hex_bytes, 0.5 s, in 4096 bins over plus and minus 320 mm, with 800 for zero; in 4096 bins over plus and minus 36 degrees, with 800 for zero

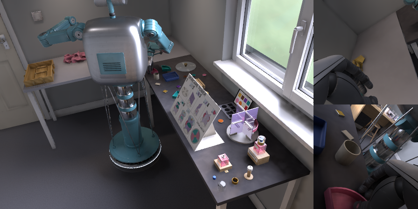R -146 1074 1978, 0 100 0, -40 0 -92, 18, tips 15 30 125, 21 63 126, 4 63 125. L -658 780 2092, 0 100 0, -66 0 -75, 16, tips 15 -31 124, 21 -62 126, 4 -63 125. Base. Camera 1844, -5 58 81, 100 8 0

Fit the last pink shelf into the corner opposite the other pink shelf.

800800800800800800F7E7FE82F8008007C18018007CF800800800800800800800D41800800800800800800800800800800800800
